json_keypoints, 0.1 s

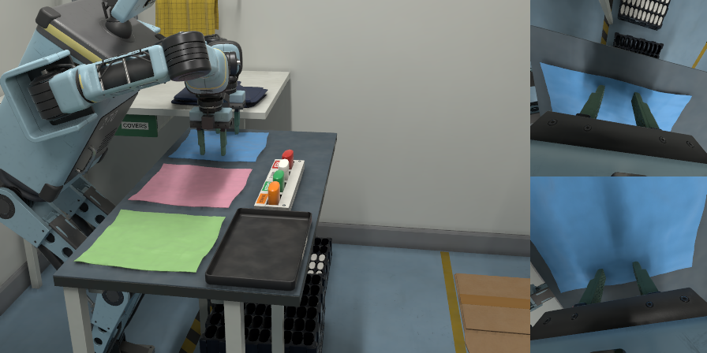R 370 54 21, 0 1 -100, 100 2 0, 49. L 364 252 19, 0 1 -100, 100 2 0, 49. Base. Camera 844 -1606 642, -18 91 -38, 98 19 -2
{"right": {"points": [369.8, 53.3, 141.4, 335.8, 53.2, 21.3, 404.8, 54.5, 21.6]}, "left": {"points": [363.7, 251.5, 139.1, 398.0, 252.9, 19.1, 329.3, 251.4, 19.1]}, "base": [0.0, 0.0, 0.000]}

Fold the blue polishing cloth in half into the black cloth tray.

{"right": {"points": [369.8, 53.3, 137.7, 335.8, 53.2, 17.6, 404.9, 54.5, 17.9]}, "left": {"points": [363.7, 251.4, 136.4, 398.0, 252.9, 16.4, 329.3, 251.4, 16.4]}, "base": [-0.1, -0.2, 0.000]}
